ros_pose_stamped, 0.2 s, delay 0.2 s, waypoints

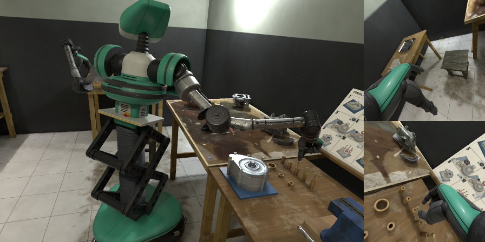R 145 -796 96, 0 1 -100, 97 -24 0, 8, tips 15 30 124, 15 64 125, 6 43 75, -10 40 66, -22 40 60. L 241 677 226, 0 0 -100, -100 0 0, 96, tips 15 12 123, 21 -106 124, 4 -106 125, -13 -107 122, -28 -104 102. Base. Camera -838 -746 581, 81 44 -39, 50 -86 6
right_pose: {position: {x: 0.1449, y: -0.7956, z: 0.0959}, orientation: {x: -0.786, y: -0.618, z: -0.001, w: 0.003}}
right_gripper: {position: 0.0080}
right_thumb: {thumb_x: 0.0151, thumb_y: 0.0304, thumb_z: 0.1242}
right_index: {index_x: 0.0154, index_y: 0.0635, index_z: 0.1249}
right_middle: {middle_x: 0.0060, middle_y: 0.0434, middle_z: 0.0748}
right_ring: {ring_x: -0.0096, ring_y: 0.0402, ring_z: 0.0663}
right_little: {little_x: -0.0216, little_y: 0.0395, little_z: 0.0596}
left_pose: {position: {x: 0.2411, y: 0.6771, z: 0.2260}, orientation: {x: -0.708, y: 0.707, z: -0.002, w: 0.001}}
left_gripper: {position: 0.0960}
left_thumb: {thumb_x: 0.0150, thumb_y: 0.0120, thumb_z: 0.1231}
left_index: {index_x: 0.0211, index_y: -0.1057, index_z: 0.1242}
left_middle: {middle_x: 0.0040, middle_y: -0.1062, middle_z: 0.1253}
left_ring: {ring_x: -0.0126, ring_y: -0.1069, ring_z: 0.1215}
left_little: {little_x: -0.0281, little_y: -0.1044, little_z: 0.1022}
base: {forward: 0.0000, left: 0.0000, turn_left: 0.000}

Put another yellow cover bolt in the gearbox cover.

right_pose: {position: {x: 0.1456, y: -0.7959, z: 0.0735}, orientation: {x: -0.787, y: -0.617, z: -0.003, w: 0.001}}
right_gripper: {position: 0.0068}
right_thumb: {thumb_x: 0.0153, thumb_y: 0.0304, thumb_z: 0.1241}
right_index: {index_x: 0.0152, index_y: 0.0640, index_z: 0.1250}
right_middle: {middle_x: 0.0059, middle_y: 0.0433, middle_z: 0.0747}
right_ring: {ring_x: -0.0096, ring_y: 0.0401, ring_z: 0.0663}
right_little: {little_x: -0.0215, little_y: 0.0395, little_z: 0.0596}
left_pose: {position: {x: 0.2407, y: 0.6770, z: 0.2265}, orientation: {x: -0.707, y: 0.707, z: 0.000, w: 0.000}}
base: {forward: 0.0002, left: 0.0000, turn_left: 0.000}
